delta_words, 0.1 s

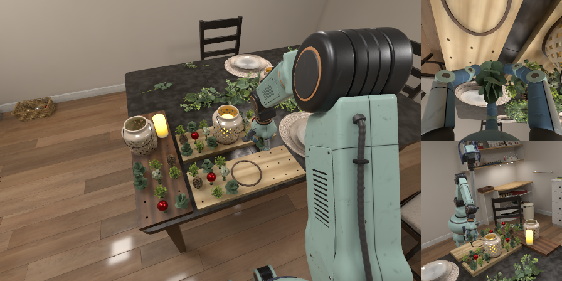R 221 603 533, 21 97 13, -11 -11 99, 46, tips 0 -31 146, 28 15 146, -26 15 146. Base. Head -18 48. Camera 736, 0 74 67, 100 0 0

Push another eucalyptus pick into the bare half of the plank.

R right 3 down 18 away 2 cw 2 close 15t500512496i483489493m513492495
